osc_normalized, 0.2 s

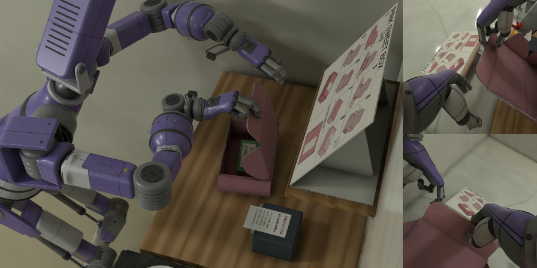R 613 35 1076, 87 -4 -49, 49 -3 87, 0, tips 15 43 123, 24 56 126, 7 56 126, -10 40 60. L 664 194 1078, 69 -3 -72, -48 73 -49, 68, tips 15 -5 125, 24 -89 126, 6 -88 125, -10 -40 66. Base. Camera 674 -1182 2304, -12 67 -73, 99 13 -4

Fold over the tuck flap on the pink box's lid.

[-0.019, 0.001, -0.076, -0.017, -0.232, 0.010, 1.00, 0.000, 0.000, 0.000, 0.000, 0.000, 0.000, -0.001, 0.009, 0.001, 0.000, 0.003, -0.010, 0.000, 0.000, 0.000, 0.000, 0.000, 0.000, -0.42, 0.000, 0.000, 0.000, 0.000, 0.000, 0.000, 0.000, 0.000, 0.000, 0.000, 0.000, 0.000, 0.000, 0.000, 0.000]
